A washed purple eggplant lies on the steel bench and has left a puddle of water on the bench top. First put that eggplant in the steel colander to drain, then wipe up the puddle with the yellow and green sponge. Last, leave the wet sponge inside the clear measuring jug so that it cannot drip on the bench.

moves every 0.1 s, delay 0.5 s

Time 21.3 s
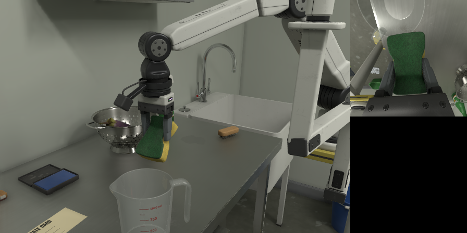C519 R489562402502600504412500548043

R498508495
R499502499
hold
hold
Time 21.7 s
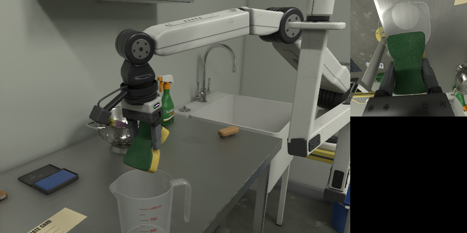C519 R485561387508599513415500552043

R500511500
R500523500
R500532500
R500536500
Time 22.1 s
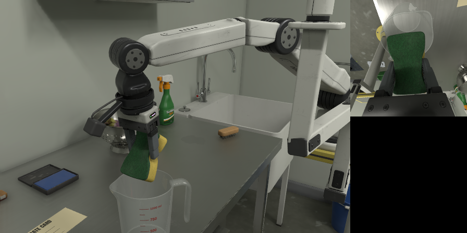C519 R485563386509599514415500553043

R500539500
R500539500
R500538500
R500536500
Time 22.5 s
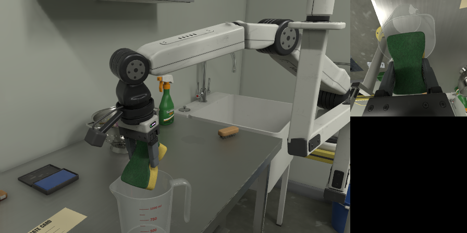C519 R485569386509599514415500553043

R500531500
R500525500
R500519500
R500516500
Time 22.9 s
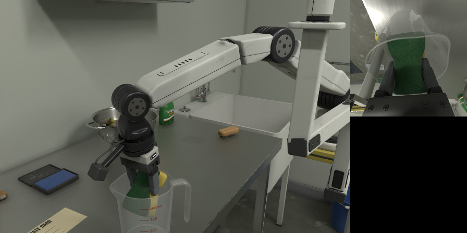C519 R485586386509599514415500553043

R500509500
hold
R500500500
hold
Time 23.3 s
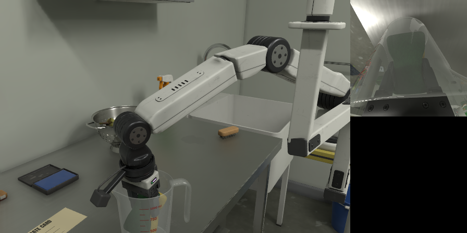C519 R485598386509599514415500553043

hold
R500500500501500500525
hold
hold
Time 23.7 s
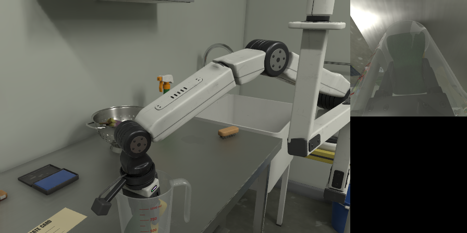C519 R485601386509599514415500553043

hold
R500494500
R500483500
R500470500
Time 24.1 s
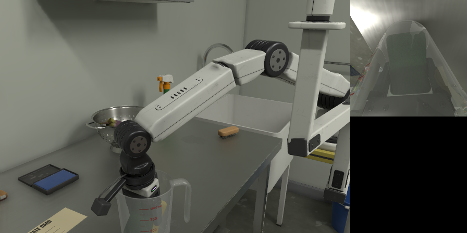C519 R485601386509598515415500553066

R500459500
R500452500
R500449500
R500449500
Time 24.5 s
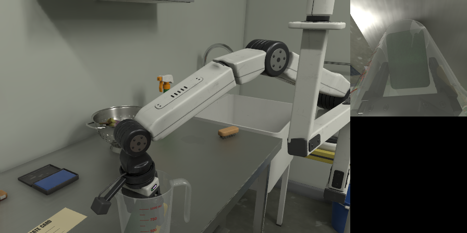C519 R485598386509598515415500553068

R500451500
R500459500
R500470500
R500482500
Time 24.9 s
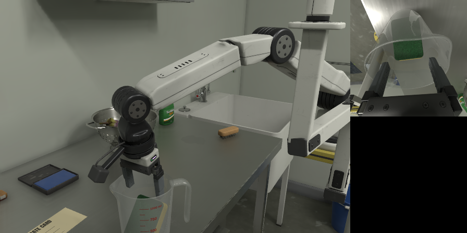C519 R485582386509598515415499553068

hold
hold
hold
hold
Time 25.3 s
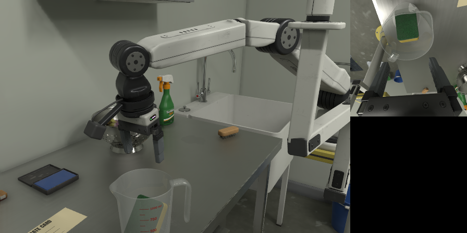C519 R485563386509599515415499553068

hold
hold
hold
hold
